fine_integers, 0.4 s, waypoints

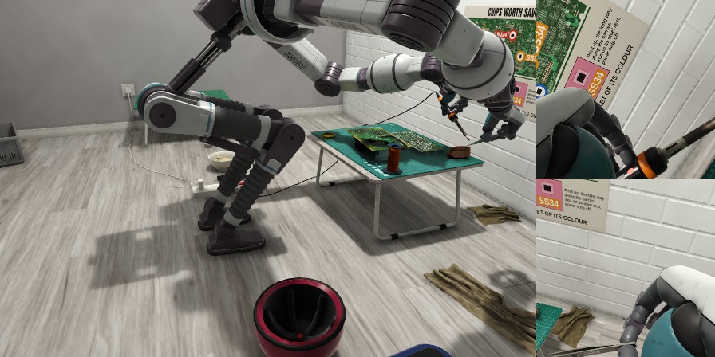R 768 -452 434, 8 37 -93, 99 -12 3, 0, tips 26 48 133, 29 65 135, 9 56 79. L 900 -102 443, 22 45 -86, -97 20 -14, 17, tips 22 -38 154, 32 -76 153, 5 -76 152. Base. Camera -276 -1387 843, 28 88 -39, 95 -31 -2
76799,-45157,43426,-21475,-19169,-4492,0,2564,4772,13292,2935,6523,13474,893,5625,7862,89997,-10198,44321,-17120,20175,2939,1717,2206,-3825,15441,3176,-7576,15279,528,-7589,15156,0,0,0

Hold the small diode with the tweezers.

76794,-45157,43444,-21474,-19168,-4496,55,2677,5488,12978,2916,5802,13068,894,5578,7897,89990,-10208,44375,-17116,20177,2935,209,2254,-5629,14940,3130,-6789,15037,564,-7008,14882,-22,2,1
